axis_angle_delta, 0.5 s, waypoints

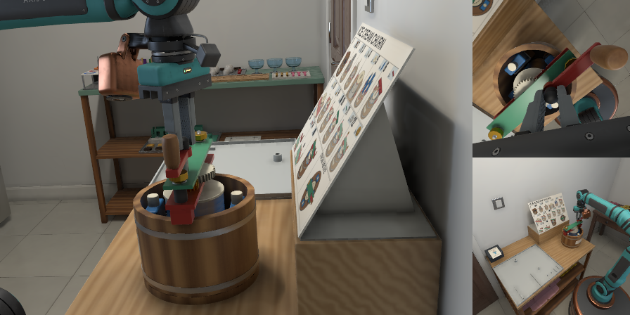R 562 39 1065, 0 -1 -100, -24 -97 1, 19. Camera 930 -628 1284, -37 87 -32, 93 37 -7

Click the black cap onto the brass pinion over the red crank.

position: 0.0 0.0 -0.1; rotation: 0.56 -0.83 0.01 0.1; gripper: 3.4
